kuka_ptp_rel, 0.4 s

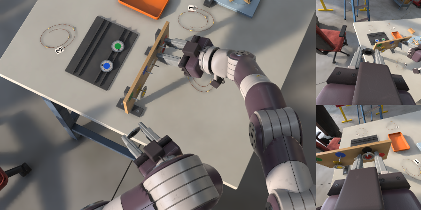R joints -18 53 39 45 -87 -48 50, 581 156 991, 23 86 -46, 97 -26 0, 37. L joints -52 10 36 132 104 -63 -3, 316 177 1087, 56 68 -47, 77 -63 -1, 37. Torso joints 795. Base. Camera 70 77 2160, 29 6 -95, 20 -98 0

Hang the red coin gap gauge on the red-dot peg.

R: PTP_REL {A1 2.20, A2 -3.09, A3 2.09, A4 2.65, A5 -0.30, A6 -1.56, A7 -2.03}
R: GRIP(26.0)
L: PTP_REL {A1 3.97, A2 4.24, A3 -0.84, A4 -5.30, A5 -1.17, A6 -0.63, A7 -1.78}
L: GRIP(25.8)
